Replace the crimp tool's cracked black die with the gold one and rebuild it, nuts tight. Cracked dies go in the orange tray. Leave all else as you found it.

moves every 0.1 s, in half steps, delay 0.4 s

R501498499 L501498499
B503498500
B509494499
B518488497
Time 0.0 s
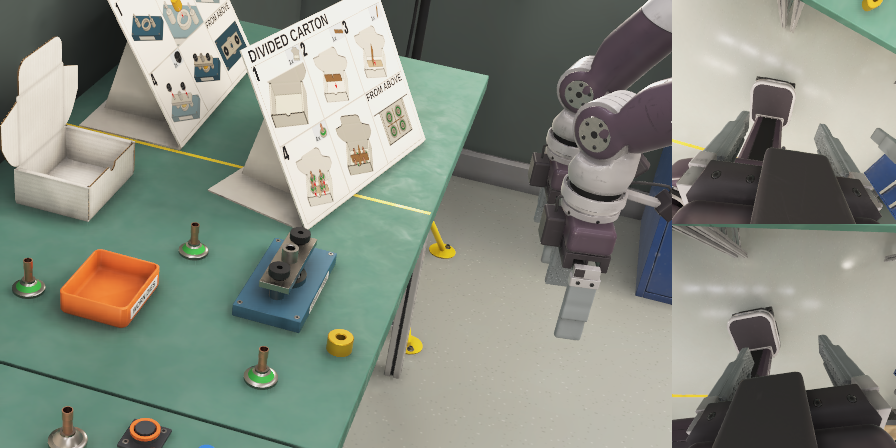C531 R597693575499600500505500600094e637583554 L589675512500600501505499600094e632584470

B528481496
L494502503 B536475495
B543470494
B549466493
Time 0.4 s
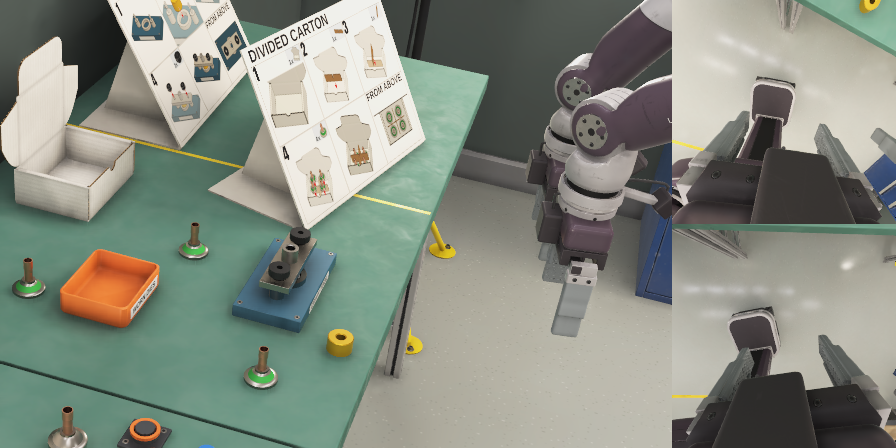C531 R595693578499600500506500600094e634583557 L586675514500600501505499600094e628584473

B553464492
B556462492
B556461492
B555462492
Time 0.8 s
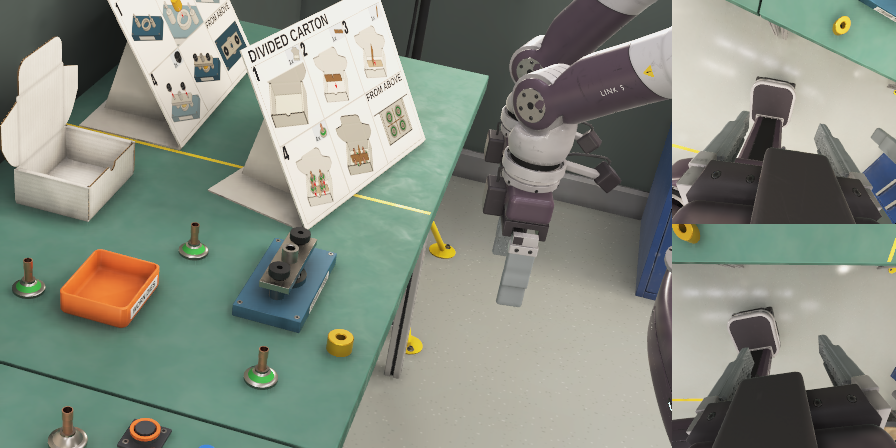C531 R579693593499600500507500600094e618583571 L569675529500600501507499600094e611584487

B553464493
B549467493
B543471494
B536476495
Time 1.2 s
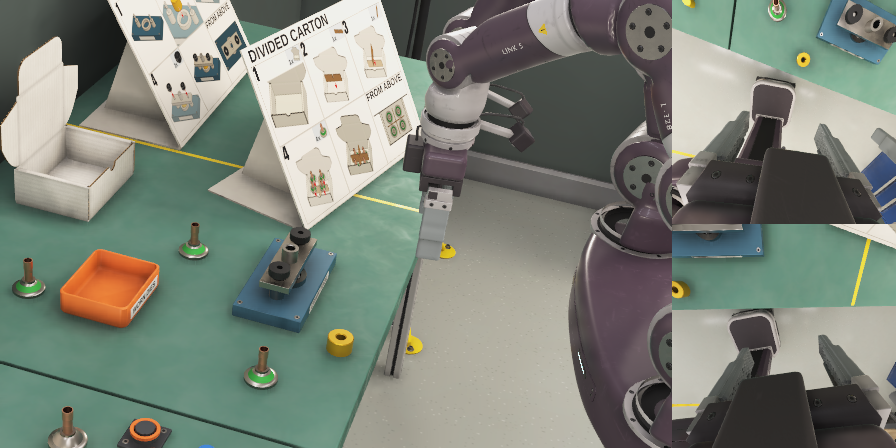C531 R558693613500600500510501600094e597583589 L547676550500600500509500600094e588584506

B528481496
B519487497
B510493499
hold
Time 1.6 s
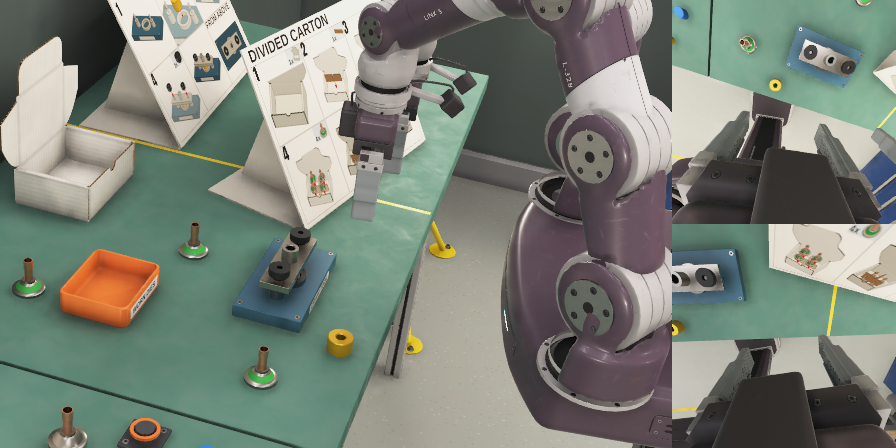C531 R543693629500600499511501599094e582583604 L530676566500600500511500599094e571584521

hold
hold
hold
hold
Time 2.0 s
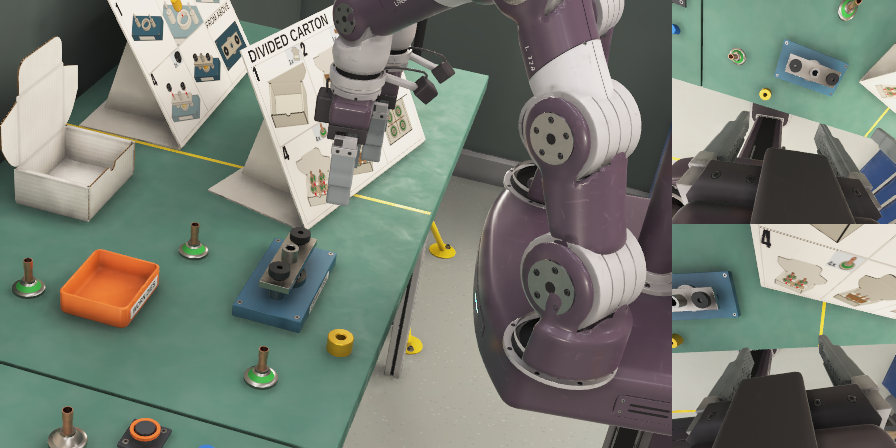C531 R538693633500600499512501599094e577583609 L525675570500600500511500599094e566584525

hold
hold
hold
E504503
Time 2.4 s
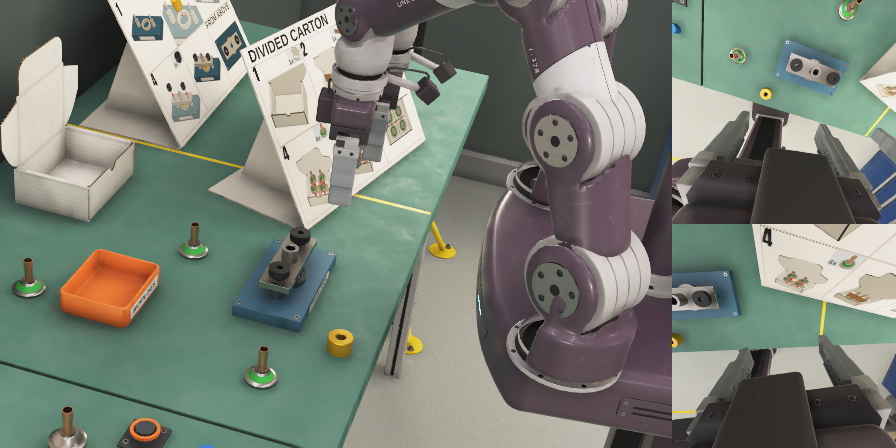C531 R538693633499600500512500599094e577583609 L526675570500600500511500599094e566584525

E524519
E555542
E583563
E595572
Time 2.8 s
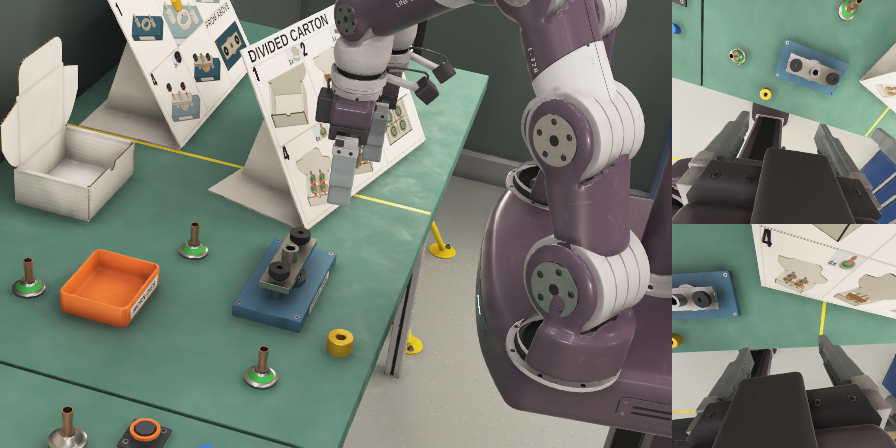C531 R539693633499600500512500599094e577583609 L526675570500600500511499599094e566584525

E583563
E554541
hold
hold
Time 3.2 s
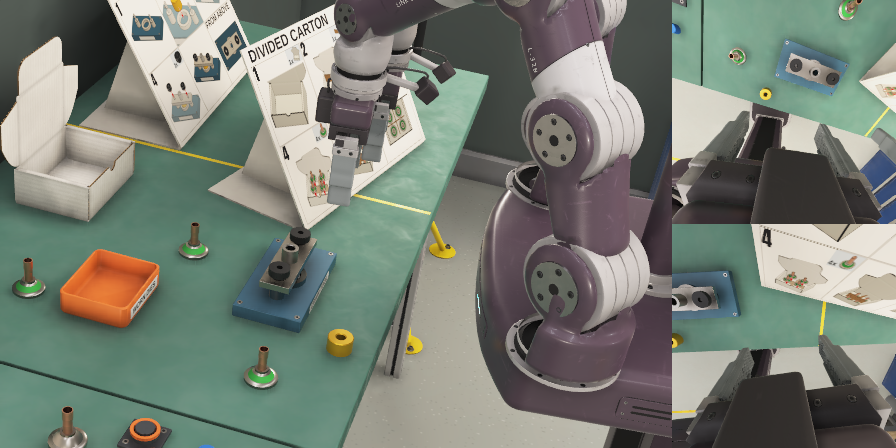C531 R539693633499600500512500599094e577583609 L526675570500600500511500599094e566584525

hold
hold
hold
hold
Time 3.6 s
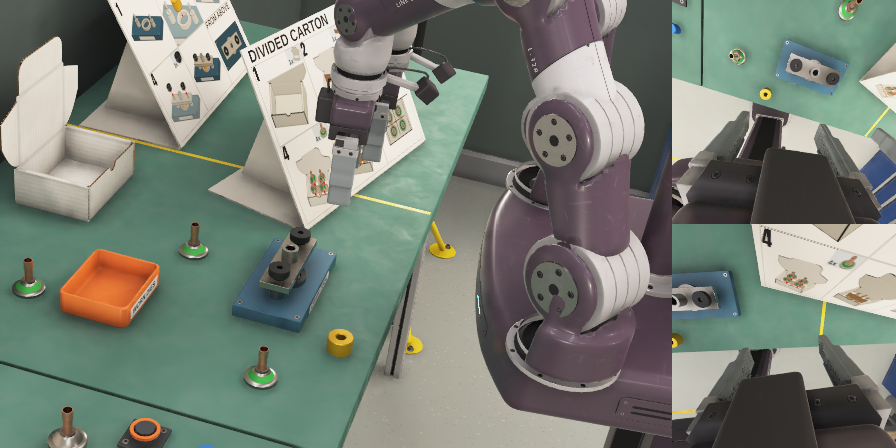C531 R539693633499600500512500599094e577583609 L526675570500600500511500599094e566584525

R489504483500536500460 L500514464
R478510468500570500460 L497530431
R471512460502584499465 L496536417
R471512460500586500500 L496534417
R473512461501588502500 L496534418498500501500
R473514461501588502500 L496532425
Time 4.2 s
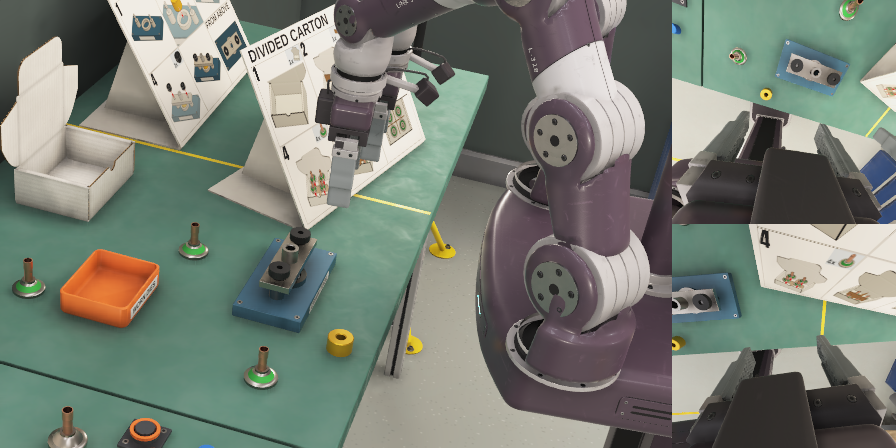C531 R537694631500600499529501596058e575583608 L525678566500600500511500599094e566584523

R473514461501586502500 L499520449
R473512461501586502500
R471512461499586503500
R471512461499586503500 L502500499
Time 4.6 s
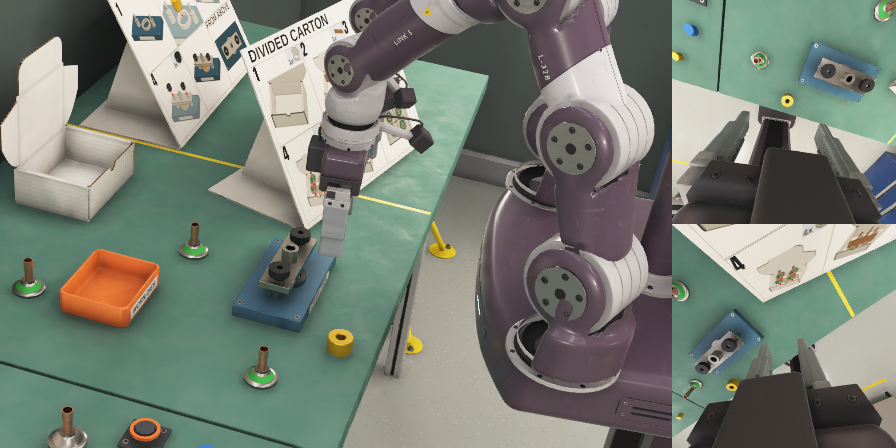C531 R531697623500600500580500560039e570585606 L524686548500600501511499599094e565583517

R474514463500586500500 L502500499
R474512463500586500500
R478512468501586502500
R482512473501586502500
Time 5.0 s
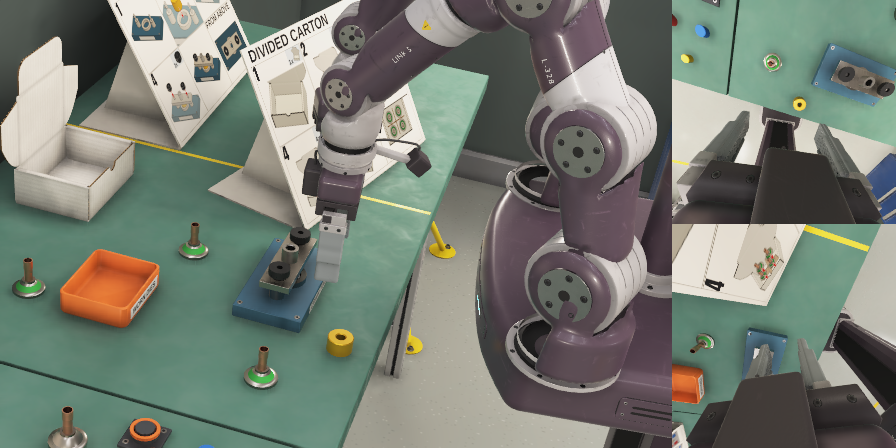C531 R524700615500600500600500501039e564588603 L523687544500600500511500599094e565583516

R480520469499586503500
R477528466499586503500
R475536466501586502500
R479536471501580502500
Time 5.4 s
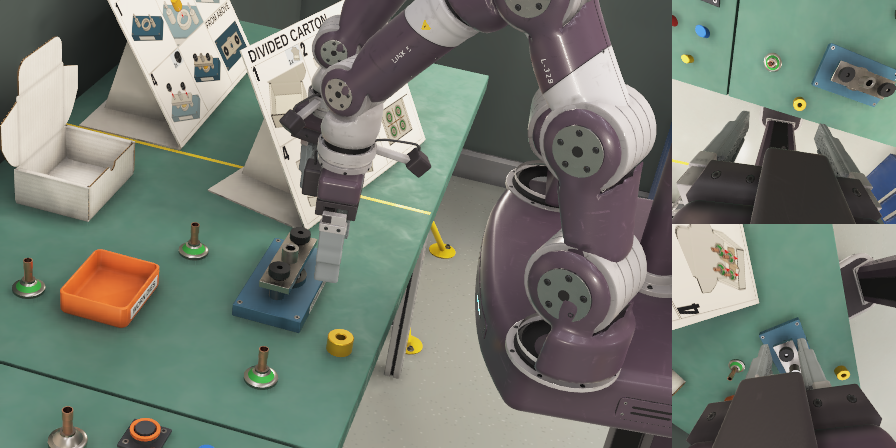C531 R519703608501600501581500441039e559590600 L523688544500600500511500599094e565583516

R489522483501552502500
hold
hold
hold
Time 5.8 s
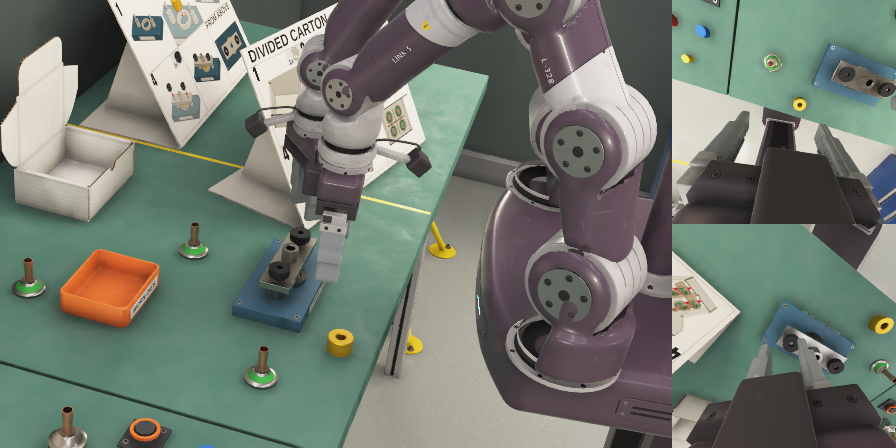C531 R514710601501600500531500405039e552596598 L523688544500600500511500599094e565583516

hold
hold
hold
hold
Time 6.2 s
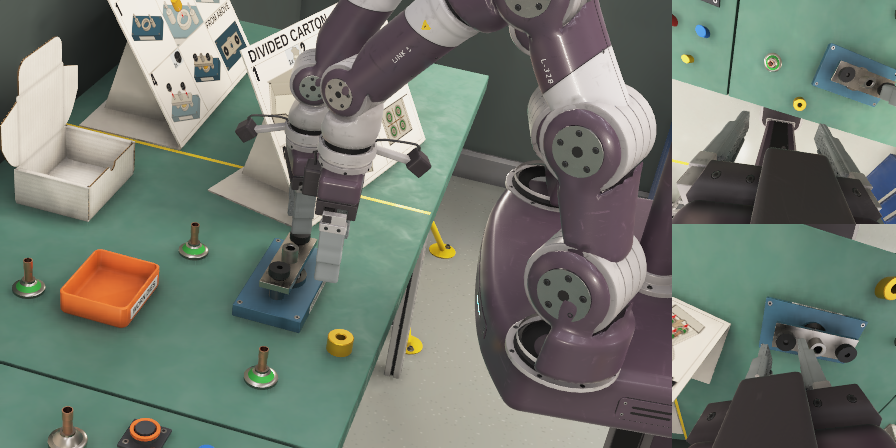C531 R513712600500600500515500401039e551596597 L524687544500600500511500599094e565583516

hold
R507514495
R510528492
R510532492
R507526495
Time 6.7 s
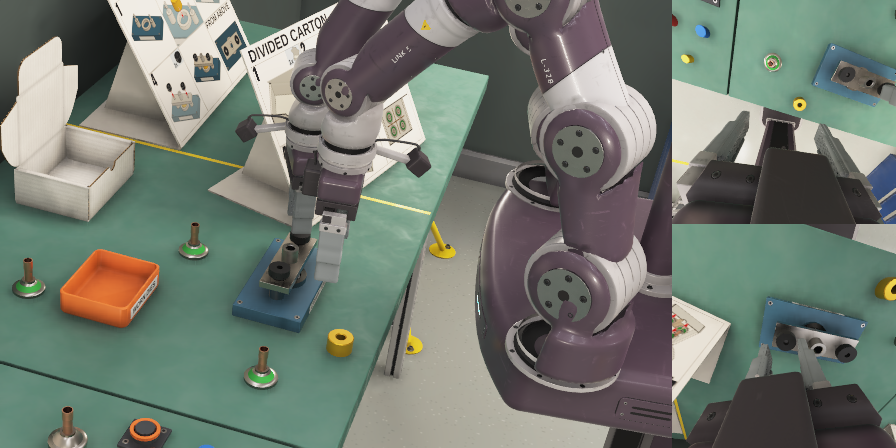C531 R513712600500600500516500401039e551596597 L523688544500600500511500599094e565583516

R504516499
R502508499
hold
hold
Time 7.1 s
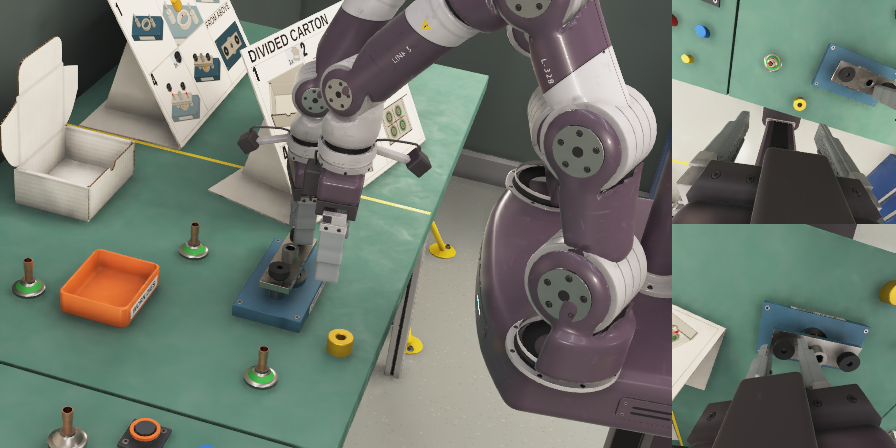C531 R514718599500600500516500401039e548600597 L523688544500600500511500599094e565583516

R502498499500500500461
hold
hold
hold
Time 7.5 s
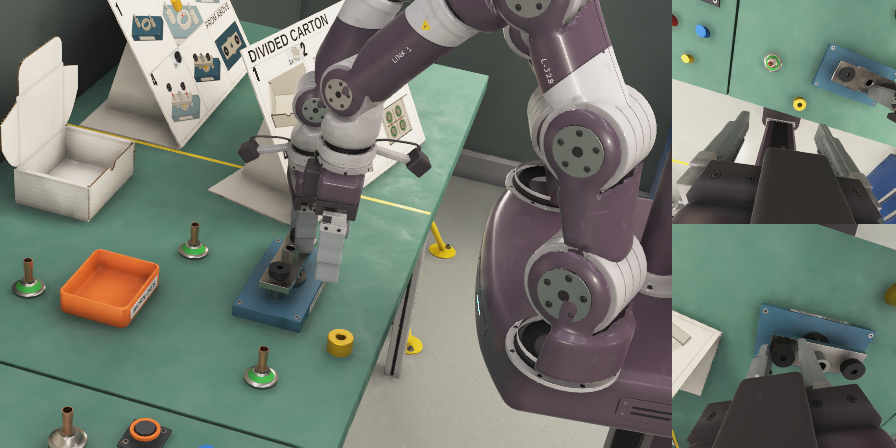C531 R515720599500600500516500401039e547601597 L523688544500600500511500599094e565583516

R502498495500494500500
R502498495500458500500
R502498495498416501500
R502498495498396501500
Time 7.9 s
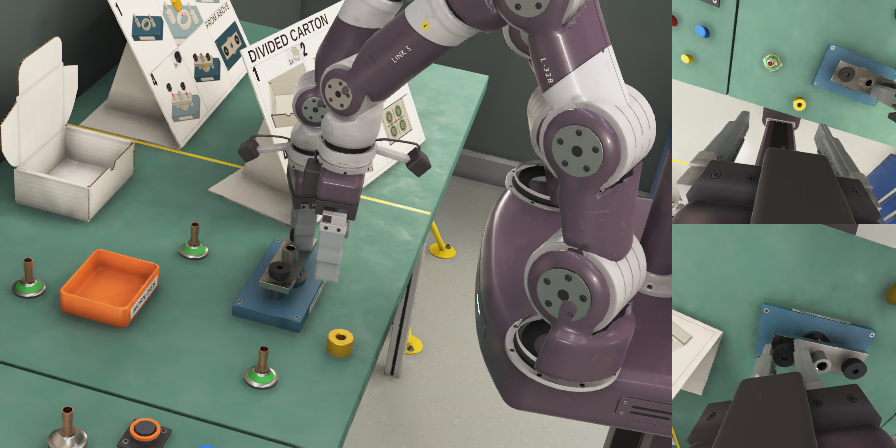C531 R514719599500600500516500401029e547601597 L523688545500600500511500599094e565583516

R502498495499394498500
R504498494499394498500
R504498494497392499500
R504498492497392499500
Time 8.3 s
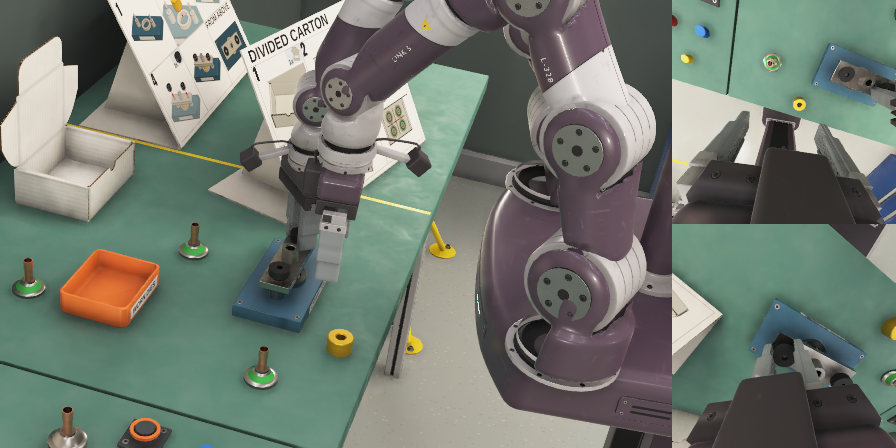C531 R514719599500600500561501421029e547600597 L523688545500600500511500599094e565583516

R506498492499394498500
R506498492499394498500
R506498494499392498500
R506498494499392498500
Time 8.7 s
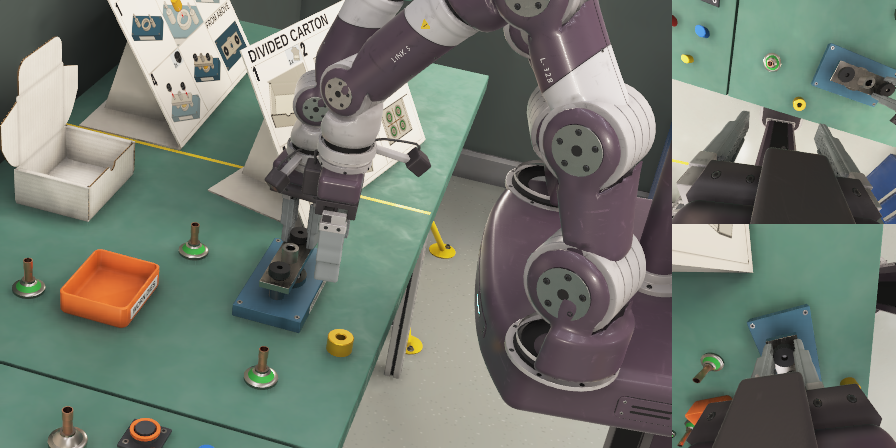C531 R514719599499600500599501486029e547600597 L523688545500600500511500599094e565583516

R508498493499394496500
R508498493499394496500
R508498493501392497500
R509498495501392497500
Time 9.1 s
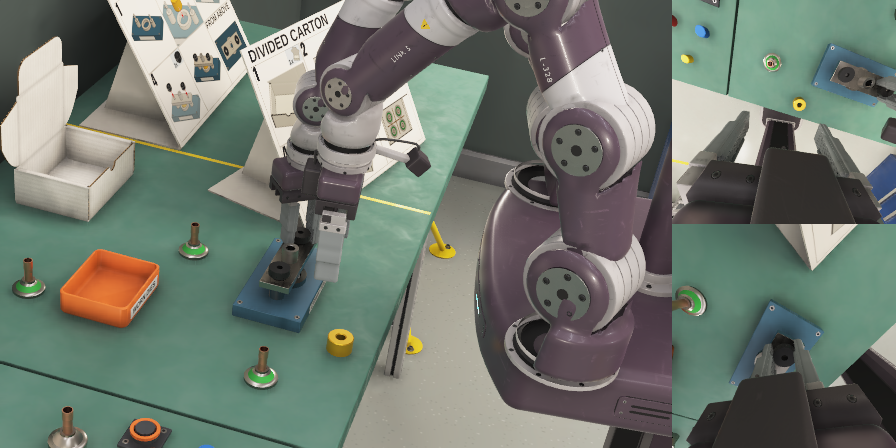C531 R514719599499600500580501560029e548600597 L523688545500600500511500599094e565583516

R509498495501392497500
R509498495501394497500
R509498497501394497500
R509498497501392497500
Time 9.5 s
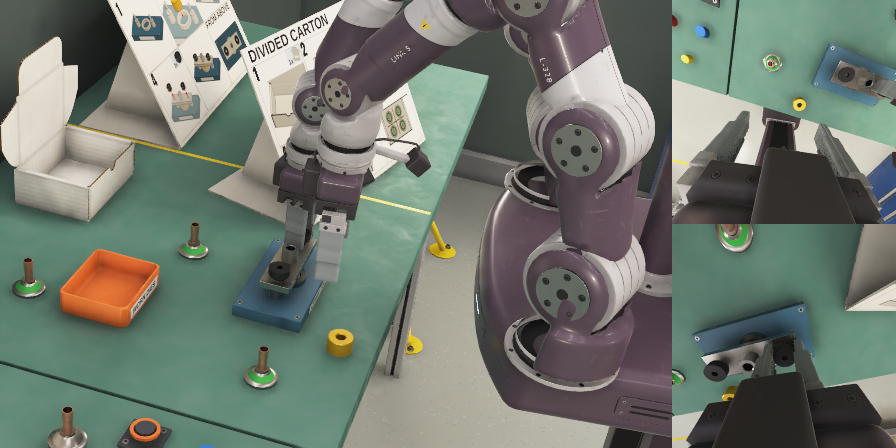C531 R514719599499600500515500599029e548600597 L523688545500600500511500599094e565583516

R509498497501392497500
R508498497501394497500
R508498497501394497500
R508498497499392498500
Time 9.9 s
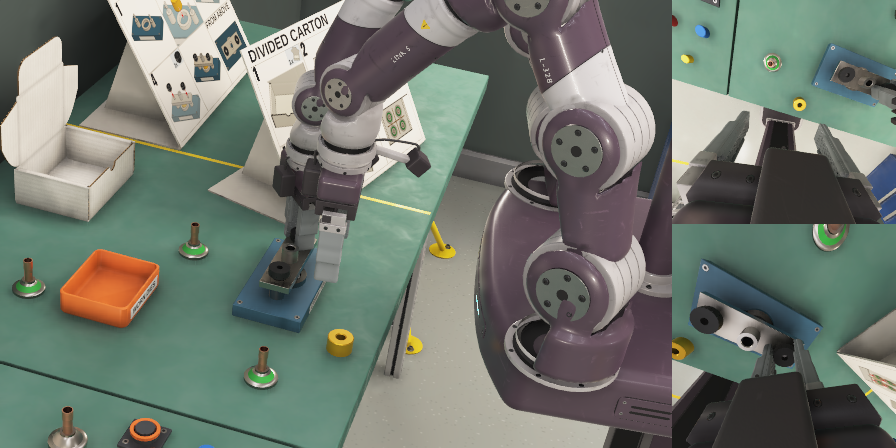C531 R514719599499600500441500581029e548600597 L523688544500600500511500599094e565583516

R508498499499392498500
R506498500499394498500
R506498500501394497500
R506498498501392497500
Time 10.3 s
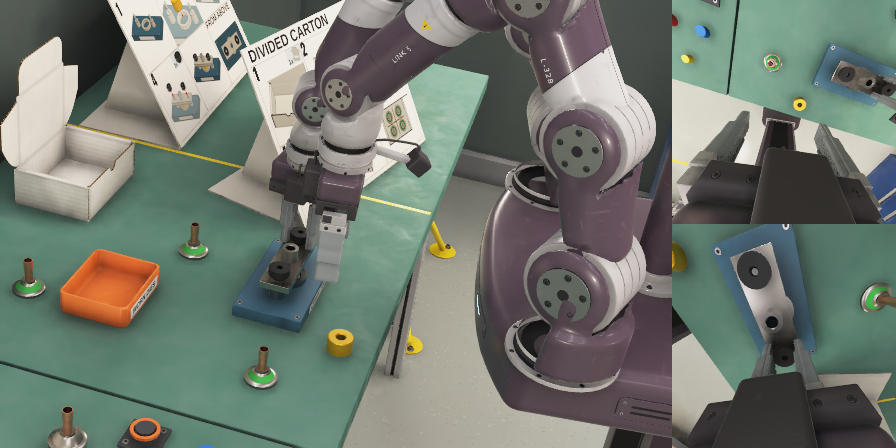C531 R514719599499600500401499516029e548601597 L523688544500600500511500599094e565583516

R504498499499392498500
R504498499499392498500
R504498499500400500500e492496501 Le498502501
R504498499500438500500
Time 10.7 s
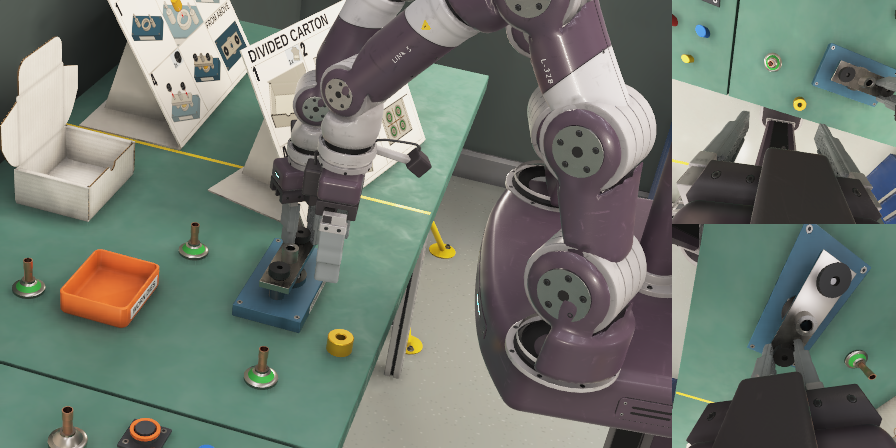C531 R514719599499600500418499442029e548601597 L524688544500600500511500599094e565583516

hold
R503498497500496500500
hold
hold
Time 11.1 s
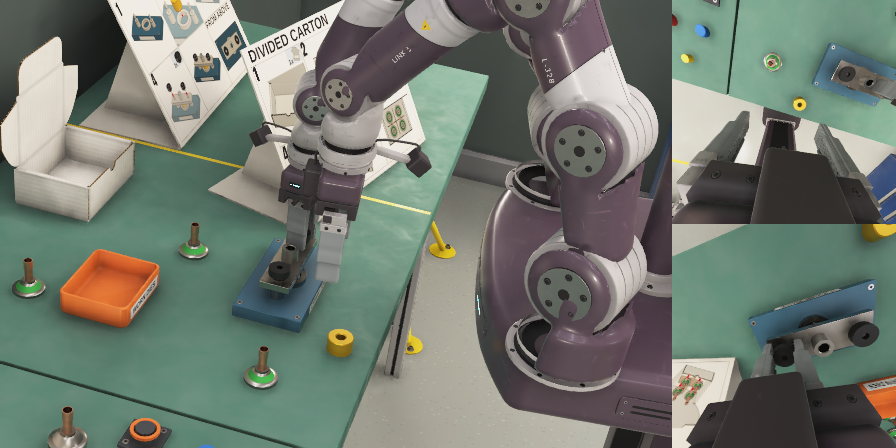C531 R514719599500600500471500404029e547600597 L523688544500600500511500599094e565583516

R503498497500502500510
hold
hold
hold
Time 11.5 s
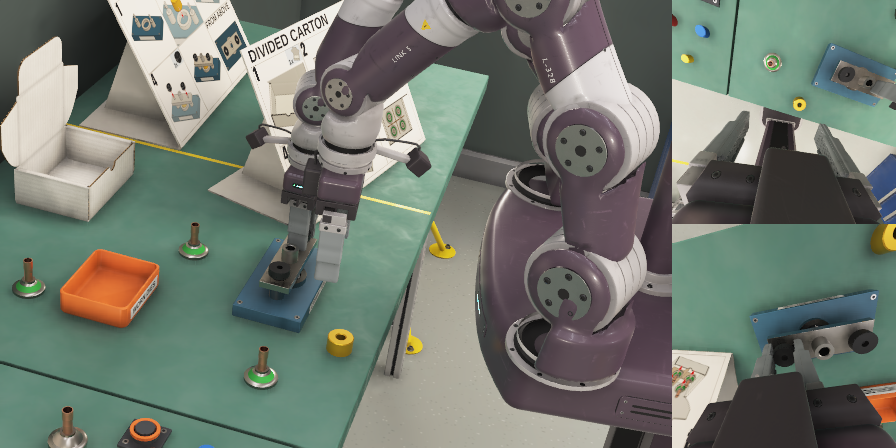C531 R514719599500600500473500404029e547600597 L523688544500600500511500599094e565583516

R500498500500508500500
R500498500500546500500
R502498499502588499500
R502498499502608499500
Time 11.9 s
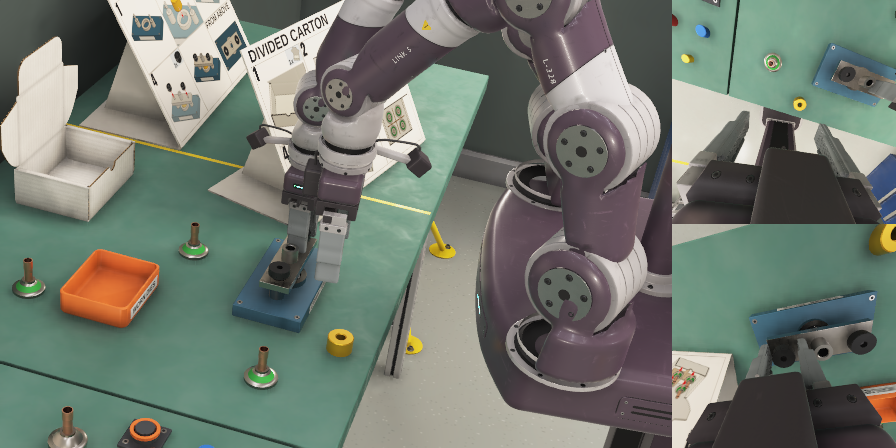C531 R515719598500600500473500404039e547600597 L524688544500600500511500599094e565583516

R502498499501612502500
R502500499501614502500
R502500499500614500500
R502498499500612500500
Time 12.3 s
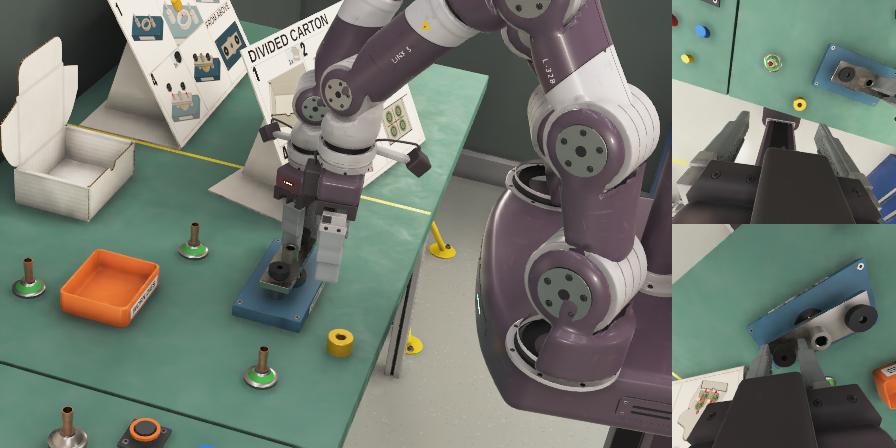C531 R514719599500600500428500431039e547600597 L523688544500600500511500599094e565583516

R502498499500612500500
R502498499500614500500
R502498499500614500500
R502498499502614499500
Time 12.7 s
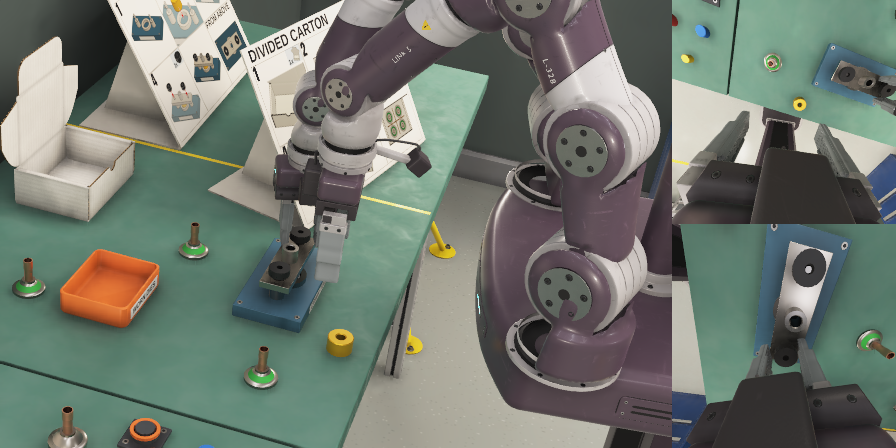C531 R514719599500600500400500507039e547600597 L523688544500600500511500599094e565583516

R502498499502612499500
R502498499501612502500
R502498499501612502500
R502498499500614500500
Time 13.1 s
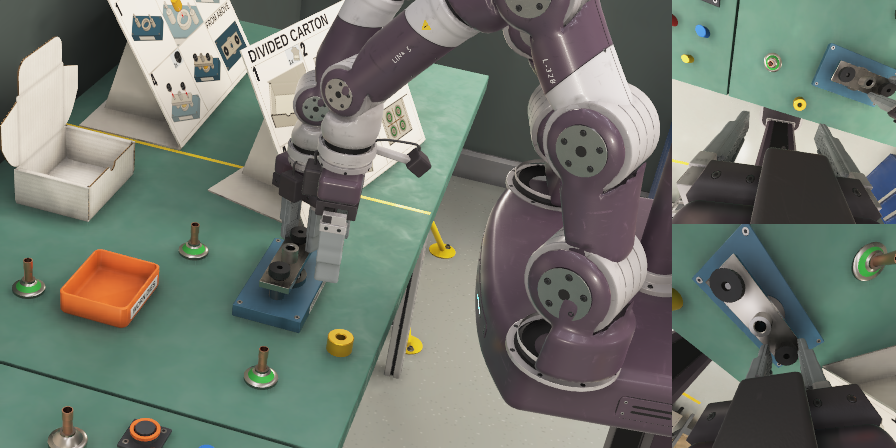C531 R515719599500600500439500579039e547600597 L523688544500600500511500599094e565583516

R501498497500614500500
R502498499500612500500
R502498499500612500500
R502498499501612502500
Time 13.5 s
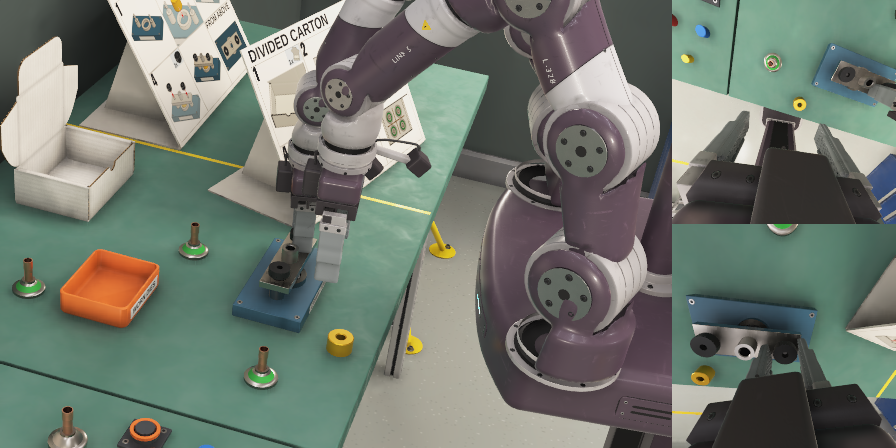C531 R515719599500600500517500599039e547600597 L524688544500600500511500599094e565583516

R502498499501614502500
R502498499500614500500
R502500499500606500500
R502500499500566500500
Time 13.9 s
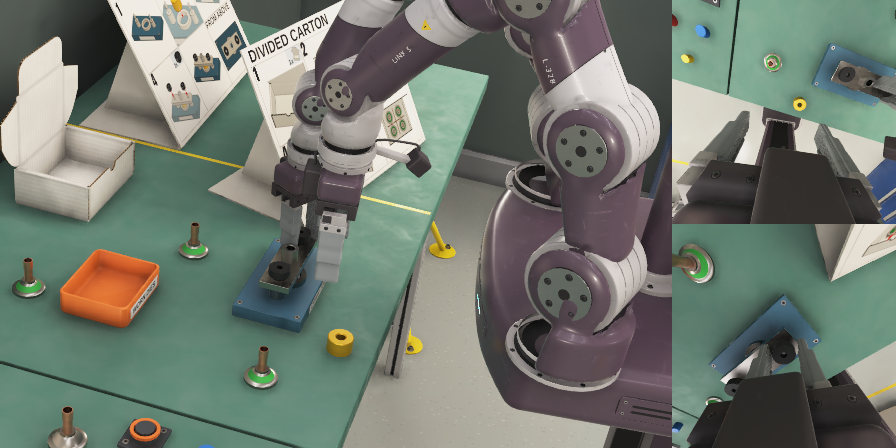C531 R514719599500600500584500554039e547600597 L523688544500600500511500599094e565583516

R502498499500524500500
hold
R502498499501500502461
hold
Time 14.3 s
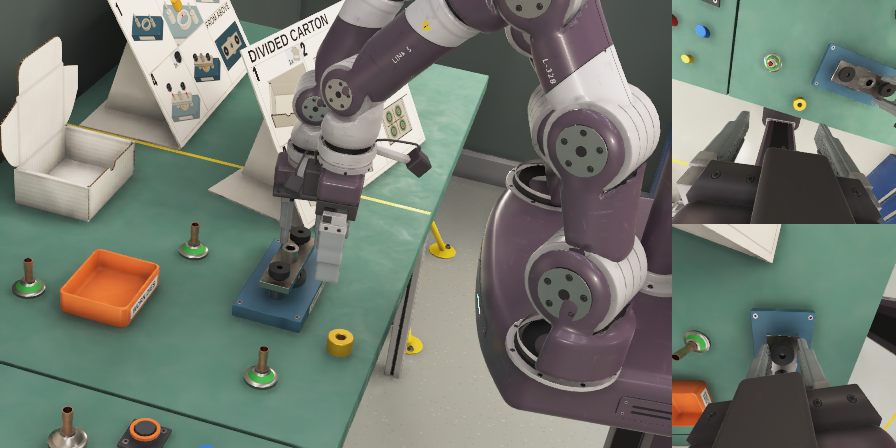C531 R514719599500600500599500487039e547600597 L523688544500600500511500599094e565583516

hold
hold
R506498498499492498500
R506498498499452498500
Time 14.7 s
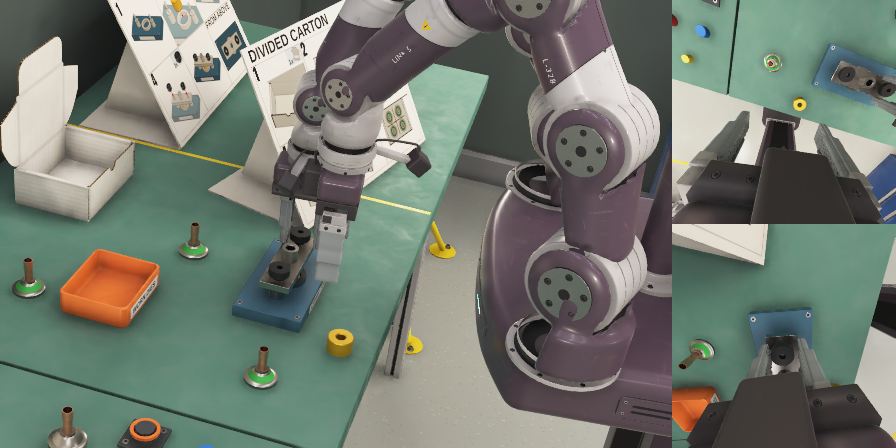C531 R514719599499600500599501485029e547600597 L523688544500600500511500599094e565583516

R506498498501410497500
R506498498501390497500
R506498498499386498500
R506498498499386498500
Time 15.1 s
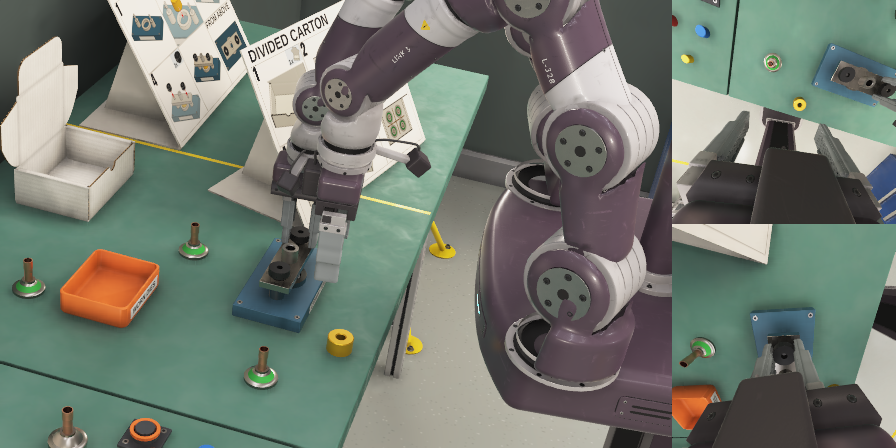C531 R514719599499600500600501499029e547600597 L523688544500600500511500599094e565583516

R506498498501386497500
R506498498501386497500
R505498496501384497500
R505498496501384497500
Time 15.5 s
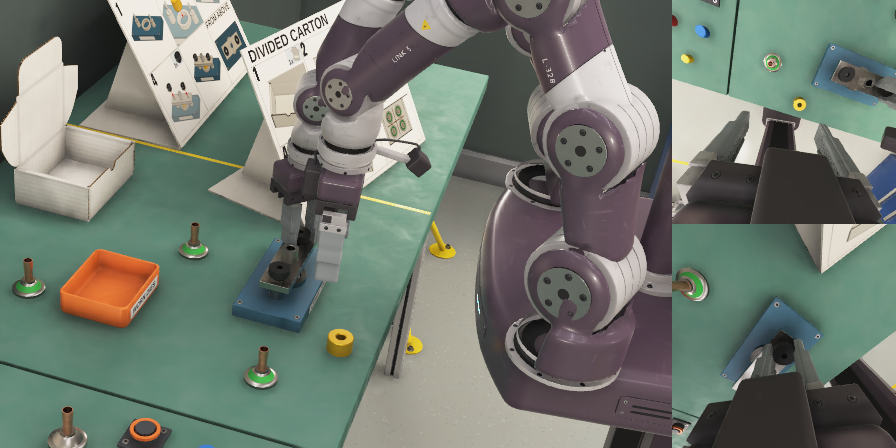C531 R514719599499600500570501571029e548600597 L523688544500600500511500599094e565583516

R505498496501386497500
R505498496501386497500
R505498496500384500500
R505498496500384500500
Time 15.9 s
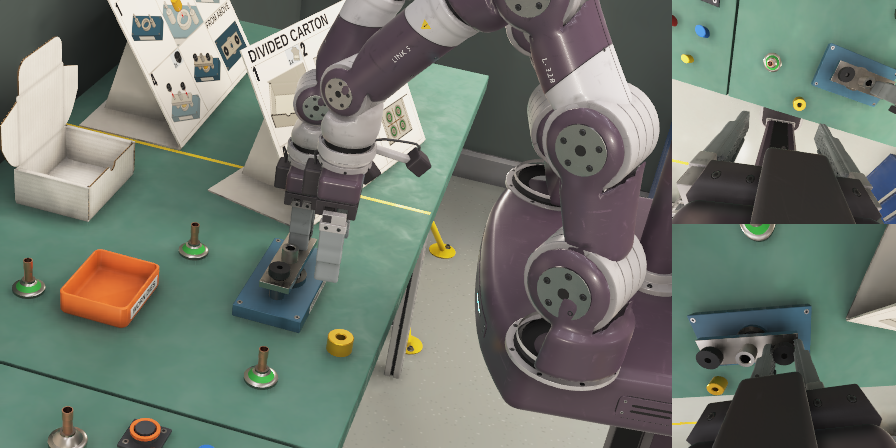C531 R514719599499600500494500600029e548600597 L523688545500600500511500599094e565583516

R504498494500386500500
R504498494500386500500
R504498494500384500500
R506498494500384500500
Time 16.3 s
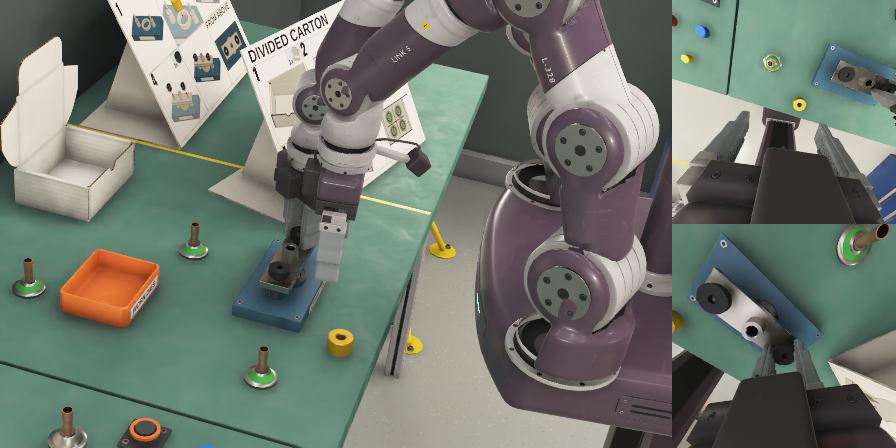C531 R514719599500600500422500563029e548600597 L523688545500600500511500599094e565583516

R506498494500386500500
R506498494499386498500
R506498494499384498500
R506498494499384498500
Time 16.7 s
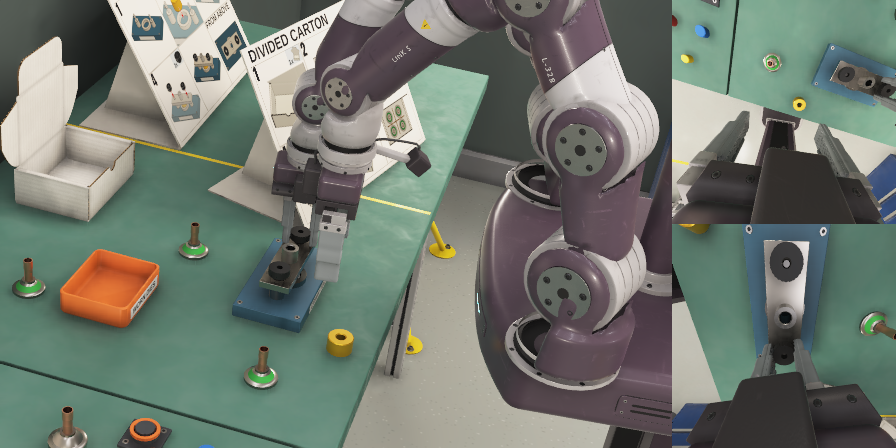C531 R514719599499600500401499485029e548600597 L523688545500600500511500599094e565583516

R507498495499392498500e493496498 Le498502501
R507498495501432497500
R507498495501474497500
hold
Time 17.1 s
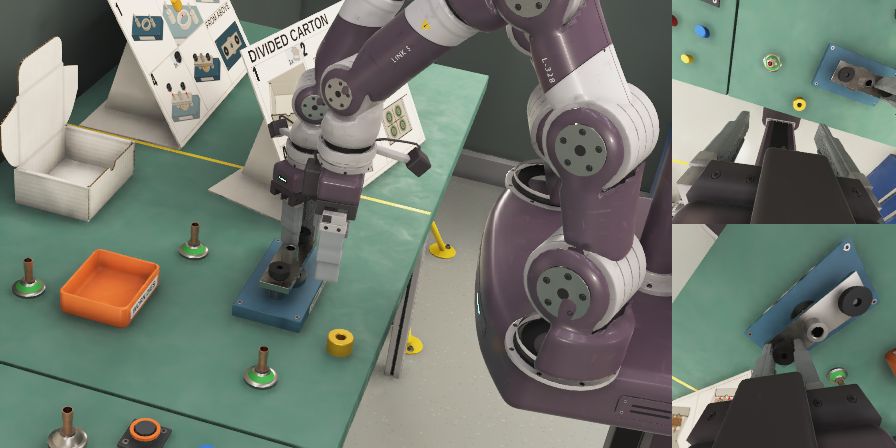C531 R514719599499600500445499417029e548600597 L523688545500600500511500599094e565583516

hold
R507498495500498500510
hold
hold
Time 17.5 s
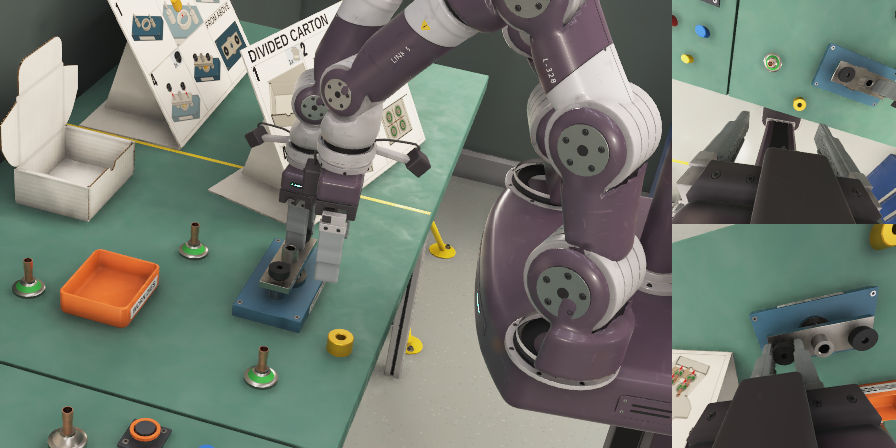C531 R514719599500600500472500404029e547600597 L523688545500600500511500599094e565583516

hold
R500500500500508500500
R502498499500546500500
R502498499500588500500
R502498499500608500500
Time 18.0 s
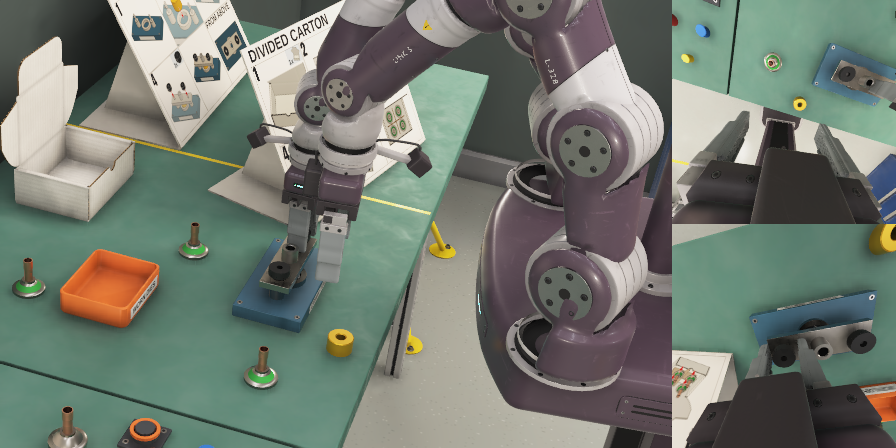C531 R515719598499600500473500404039e547600597 L524687544500600500511500599094e565583516

R502498499500612500500
R502498499502614499500
R502498499502614499500
R502498499500614500500
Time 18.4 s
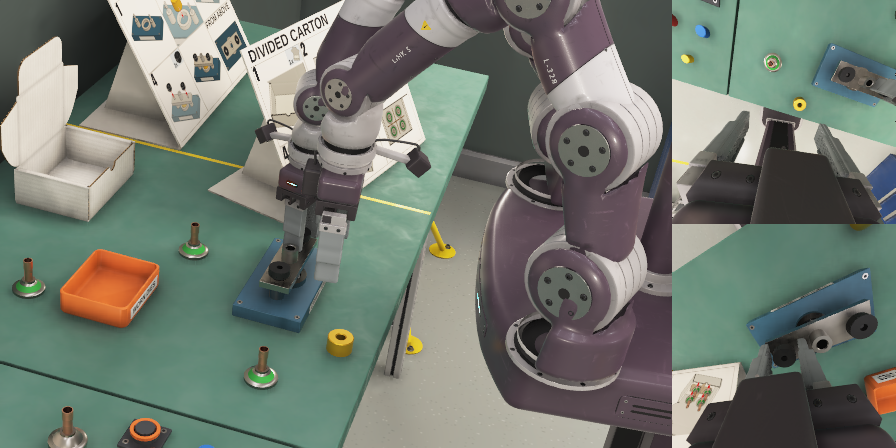C531 R514719599500600500435500424039e547600597 L523688544500600500511500599094e565583516

R502498499500612500500
R502500499500612500500
R502500499500612500500
R502498499502614499500
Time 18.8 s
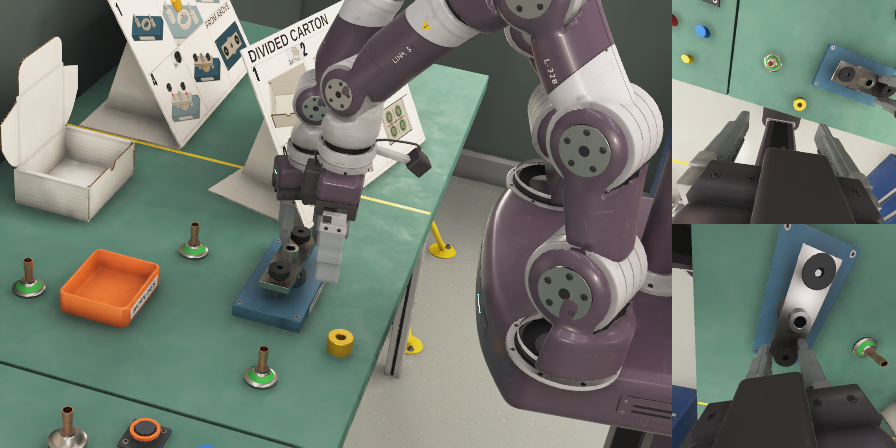C531 R514719599500600500400500497039e547600597 L523688544500600500511500599094e565583516

R502498499502614499500
R502498499501612502500
R502498499501612502500
R502498499500614500500
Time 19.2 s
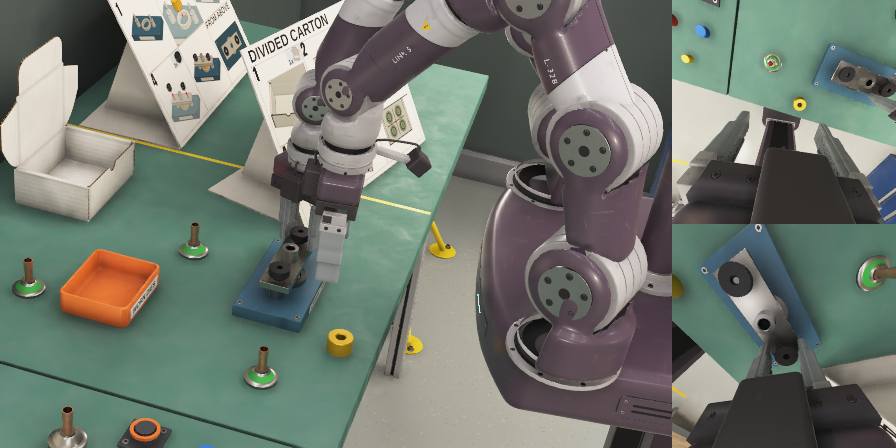C531 R514719599500600500430500572039e547600597 L523688544500600500511500599094e565583516

R502498499500614500500
R502498499500612500500
R501498497501612502500
R502498499501612502500
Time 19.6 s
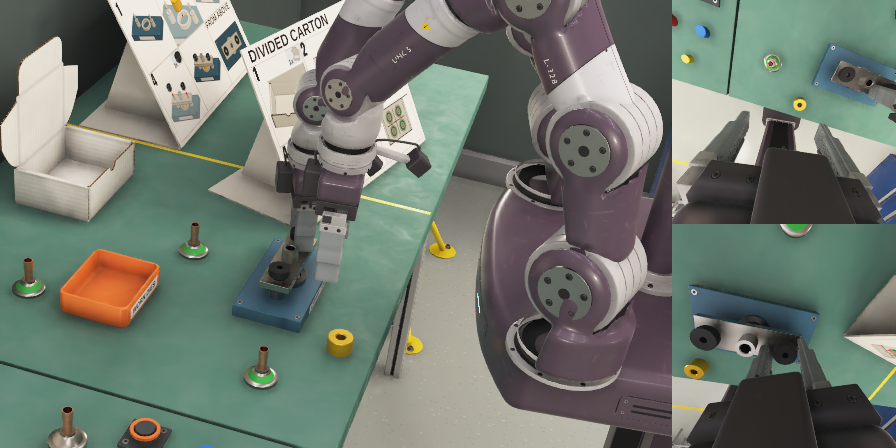C531 R514719599500600500506500600039e547600597 L523688544500600500511500599094e565583516

R502498499500614500500
R502498499500614500500
R502498499500606500500
R502498499501566502500
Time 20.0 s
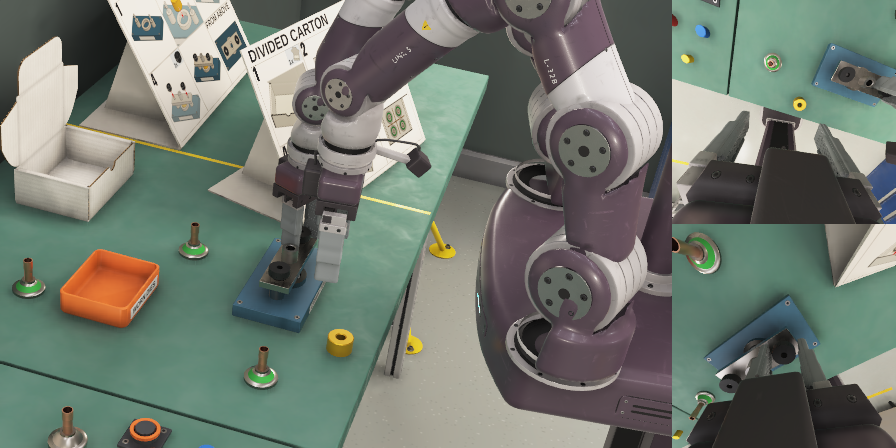C531 R514719599500600500578500562039e548600597 L523688544500600500511500599094e565583516

R502498499501524502500
hold
R501498497500500500461
hold
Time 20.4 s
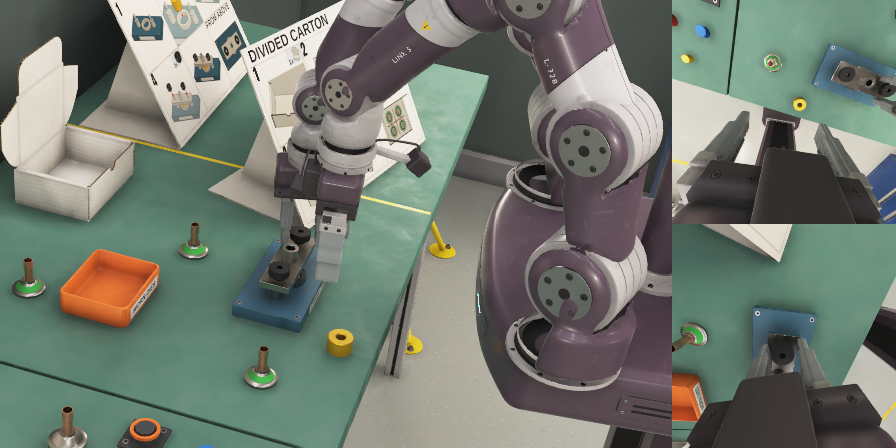C531 R514719599500600500599500490039e548600597 L523688544500600500511500599094e565583516

hold
hold
hold
hold
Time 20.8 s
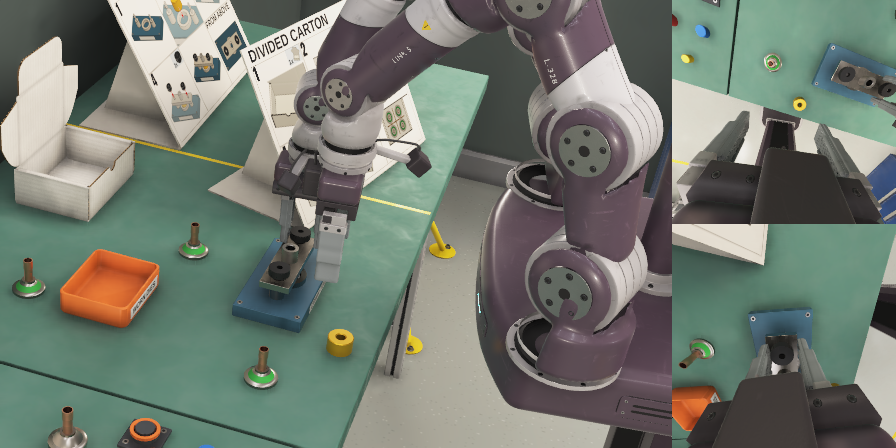C531 R515719598500600500599500485039e548600597 L523688544500600500511500599094e565583516

R506498500499492498500
R506498500499454498500
R506498500501412497500
R506498500501390497500
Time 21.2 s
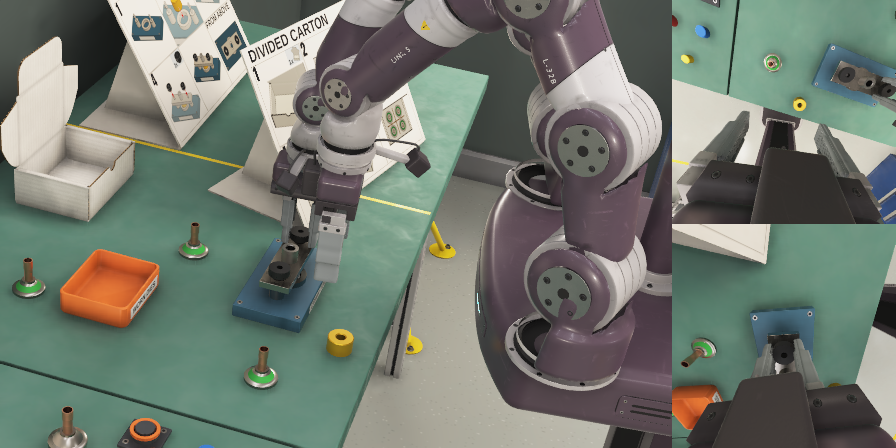C531 R514719598499600500599501485029e548600597 L523688544500600500511500599094e565583516

R506498500499386498500
R504498499499386498500
R504498499501386497500
R504498499501386497500
